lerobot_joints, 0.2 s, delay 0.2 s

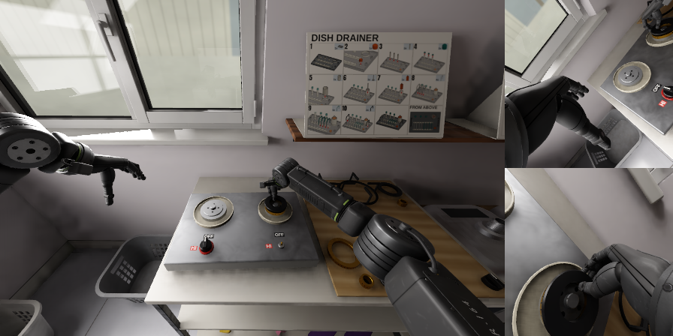R joints 76 1 -77 52 53 -63 30, 657 58 887, -6 -5 -100, 92 38 -7, 12, tips 12 27 104, 21 51 105, 5 51 105, -9 36 47, -18 36 43. L joints -67 79 95 125 87 -81 24, 387 418 1086, 0 0 -100, -100 0 0, 81, tips 13 10 103, 18 -89 104, 3 -90 105, -11 -90 102, -24 -88 86. Torso joints 686. Base. Camera 140 24 1375, 80 19 -56, 23 -97 0
{"right_j1.pos": 75.7, "right_j2.pos": 0.9, "right_j3.pos": -76.9, "right_j4.pos": 52.2, "right_j5.pos": 53.5, "right_j6.pos": -62.6, "right_j7.pos": 30.4, "right_grip.pos": 14, "right_thumb_x.pos": 11.8, "right_thumb_y.pos": 26.9, "right_thumb_z.pos": 104.5, "right_index_x.pos": 20.6, "right_index_y.pos": 50.7, "right_index_z.pos": 105.1, "right_middle_x.pos": 4.6, "right_middle_y.pos": 51.3, "right_middle_z.pos": 104.7, "right_ring_x.pos": -8.6, "right_ring_y.pos": 35.9, "right_ring_z.pos": 46.8, "right_little_x.pos": -18.4, "right_little_y.pos": 35.5, "right_little_z.pos": 42.7, "left_j1.pos": -67.0, "left_j2.pos": 78.6, "left_j3.pos": 94.9, "left_j4.pos": 124.7, "left_j5.pos": 87.2, "left_j6.pos": -81.0, "left_j7.pos": 23.6, "left_grip.pos": 100, "left_thumb_x.pos": 12.6, "left_thumb_y.pos": 10.4, "left_thumb_z.pos": 103.3, "left_index_x.pos": 17.7, "left_index_y.pos": -89.1, "left_index_z.pos": 104.2, "left_middle_x.pos": 3.3, "left_middle_y.pos": -89.6, "left_middle_z.pos": 105.2, "left_ring_x.pos": -10.5, "left_ring_y.pos": -90.1, "left_ring_z.pos": 102.1, "left_little_x.pos": -23.6, "left_little_y.pos": -87.9, "left_little_z.pos": 85.7, "t1.pos": 685.9, "forward.pos": 0.0, "left.pos": 0.0, "turn_left.pos": 0.0}

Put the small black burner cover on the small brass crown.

{"right_j1.pos": 74.9, "right_j2.pos": 0.3, "right_j3.pos": -77.1, "right_j4.pos": 50.8, "right_j5.pos": 53.1, "right_j6.pos": -61.7, "right_j7.pos": 29.9, "right_grip.pos": 17, "right_thumb_x.pos": 11.9, "right_thumb_y.pos": 25.1, "right_thumb_z.pos": 104.7, "right_index_x.pos": 20.6, "right_index_y.pos": 51.7, "right_index_z.pos": 105.2, "right_middle_x.pos": 4.6, "right_middle_y.pos": 52.3, "right_middle_z.pos": 104.7, "right_ring_x.pos": -8.9, "right_ring_y.pos": 35.2, "right_ring_z.pos": 47.4, "right_little_x.pos": -18.1, "right_little_y.pos": 35.6, "right_little_z.pos": 42.8, "left_j1.pos": -67.0, "left_j2.pos": 78.6, "left_j3.pos": 94.9, "left_j4.pos": 124.7, "left_j5.pos": 87.2, "left_j6.pos": -81.0, "left_j7.pos": 23.6, "left_grip.pos": 100, "left_thumb_x.pos": 12.6, "left_thumb_y.pos": 10.4, "left_thumb_z.pos": 103.3, "left_index_x.pos": 17.7, "left_index_y.pos": -89.1, "left_index_z.pos": 104.2, "left_middle_x.pos": 3.3, "left_middle_y.pos": -89.6, "left_middle_z.pos": 105.2, "left_ring_x.pos": -10.5, "left_ring_y.pos": -90.1, "left_ring_z.pos": 102.1, "left_little_x.pos": -23.6, "left_little_y.pos": -87.9, "left_little_z.pos": 85.7, "t1.pos": 686.0, "forward.pos": 0.1, "left.pos": -0.1, "turn_left.pos": 0.0}
